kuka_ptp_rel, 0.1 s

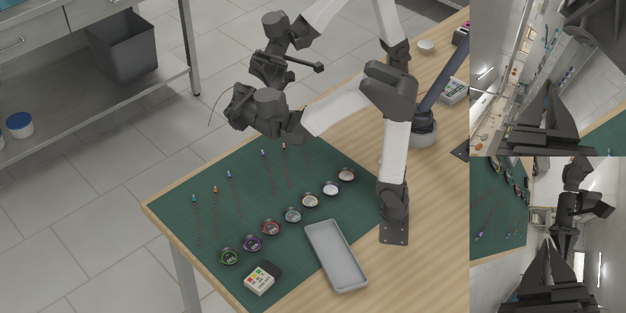R joints 32 20 110 -29 41 69, 390 86 193, 15 98 -13, -19 16 97, 4. L joints 6 1 133 -39 57 104, 479 124 231, 77 -64 -7, -24 -17 -96, 7. Camera 174 1336 1187, 19 -69 -69, -98 -20 -7

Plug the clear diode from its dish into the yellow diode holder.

R: PTP_REL {A1 -1.80, A2 0.98, A3 -1.24, A4 -3.93, A5 -2.13, A6 5.72}
R: GRIP(1.1)
L: PTP_REL {A1 0.47, A2 1.59, A3 1.06, A4 -6.44, A5 0.15, A6 0.17}
L: GRIP(3.7)
